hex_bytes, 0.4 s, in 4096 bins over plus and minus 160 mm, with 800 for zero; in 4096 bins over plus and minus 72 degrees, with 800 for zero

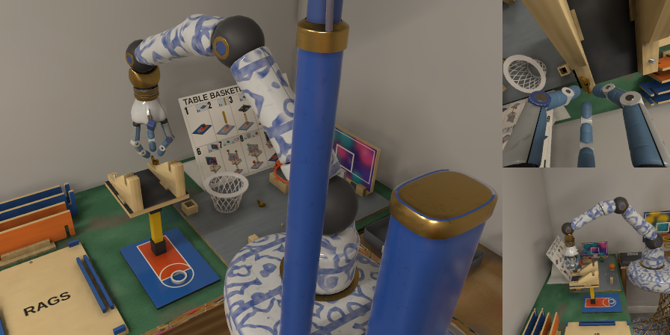R -247 612 1067, 1 100 0, -97 1 26, 22, tips 0 -19 146, 17 10 147, -16 9 146. Base. Camera 1657, 1 53 85, 100 -1 0

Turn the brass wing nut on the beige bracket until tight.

8217D487380B7F88E1D8C800800800800800800800800800800800800
